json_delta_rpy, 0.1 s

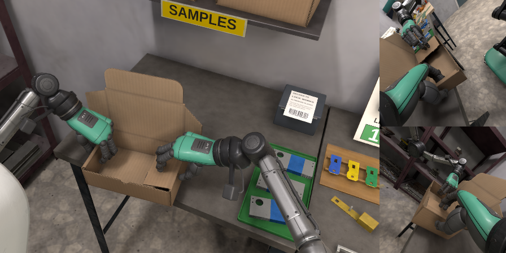R 500 -12 919, -1 42 -91, -11 90 42, 37, tips 15 20 124, 24 72 125, 6 72 125, -10 40 66, -22 39 60. L 482 185 883, 2 1 -100, -12 99 0, 5, tips 14 -36 123, 23 -56 123, 6 -56 123, -10 -43 54, -22 -42 51. Base. Camera 80 -227 1549, 64 27 -71, 42 -91 3

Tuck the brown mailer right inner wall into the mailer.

{"right": {"position": {"x": 0.0, "y": 1.3, "z": -2.9}, "rotation": {"roll": -3.8, "pitch": -1.6, "yaw": -0.1}, "grip": 0.37}, "left": {"grip": 0.00}}
